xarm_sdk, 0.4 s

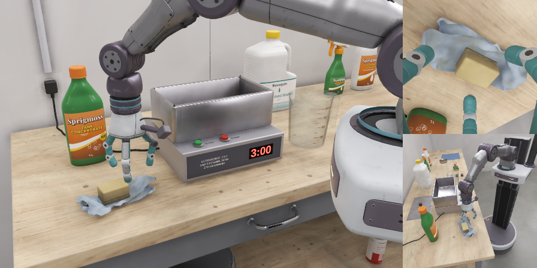R 542 -33 84, 3 0 -100, 60 80 1, 72, tips 0 -44 123, 37 21 123, -36 21 123. Camera 165 571 461, 31 -86 -40, -94 -34 -1
arm.set_servo_cartesian([542.1, -32.8, 84.2, 179.2, 1.3, 143.4])
arm.set_gripper_position(513)
arm.move_thumb(0.0, -43.6, 123.2)
arm.move_index(37.1, 21.4, 122.7)
arm.move_middle(-36.1, 20.8, 123.2)

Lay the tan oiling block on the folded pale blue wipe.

arm.set_servo_cartesian([575.5, -34.3, 68.7, 178.0, 3.1, 143.2])
arm.set_gripper_position(431)
arm.move_thumb(0.0, -38.6, 123.3)
arm.move_index(29.2, 16.7, 122.6)
arm.move_middle(-30.0, 17.2, 123.1)
